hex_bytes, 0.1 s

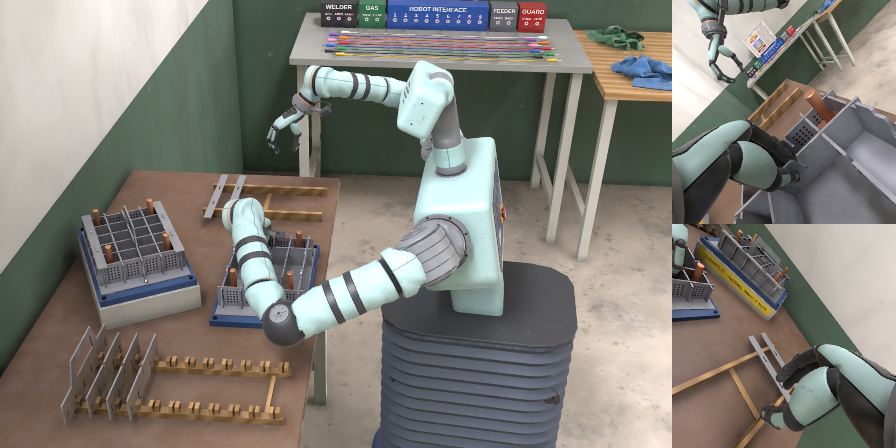R -132 935 1911, 0 100 0, -98 0 -21, 31, tips 13 17 104, 18 61 105, 3 61 105. L -164 1043 1593, 7 99 13, -9 13 -99, 0, tips 12 -33 105, 18 -45 105, 3 -45 106. Base. Camera 1105, 0 52 85, 100 0 0

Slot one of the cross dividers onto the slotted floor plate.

8008008008008008009CF800800800800800800800800800800800800800800800FFF8028178018027EA8007FC7EC7FF800800800
